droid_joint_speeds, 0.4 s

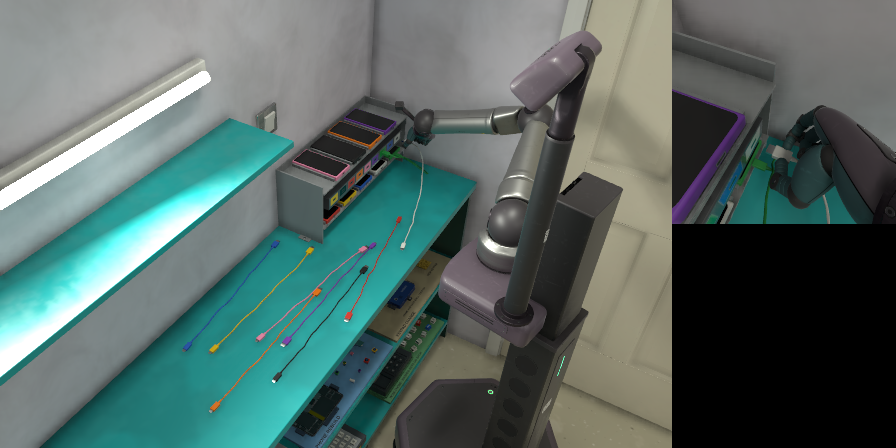R joints 67 74 65 81 63 -51 -60, 644 -363 923, 44 8 -90, 19 -98 0, 4, tips 19 33 107, 18 59 108, 7 45 63, -10 43 56, -22 42 51. Torso joints 716. Base. Camera -466 1209 2165, 52 -57 -64, -73 -68 1

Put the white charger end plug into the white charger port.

[-0.11, 0.02, -0.04, -0.12, -0.06, 0.05, -0.07, 1.00, 0.000, 0.000, 0.000, 0.000, 0.000, 0.000, 0.000, 0.000, 0.000, 0.000, 0.000, 0.000, 0.000, 0.000, 0.000, 0.000, 0.000, 0.000, 0.000]
